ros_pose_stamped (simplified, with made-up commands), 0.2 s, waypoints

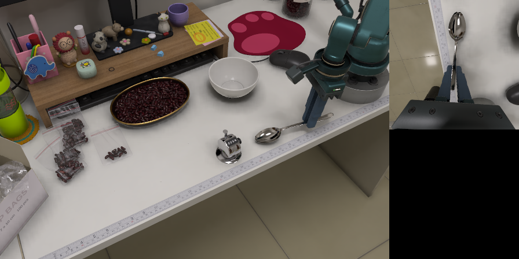R 205 64 36, 5 -1 -100, -23 -97 0, 11. Camera 695 451 670, -30 -58 -76, -88 47 -2
pose: {position: {x: 0.2046, y: 0.0643, z: 0.0359}, orientation: {x: 0.993, y: -0.114, z: 0.028, w: 0.003}}
gripper: {position: 0.0106}

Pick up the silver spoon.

pose: {position: {x: 0.2083, y: 0.0635, z: 0.0570}, orientation: {x: 0.993, y: -0.114, z: 0.028, w: 0.004}}
gripper: {position: 0.0093}
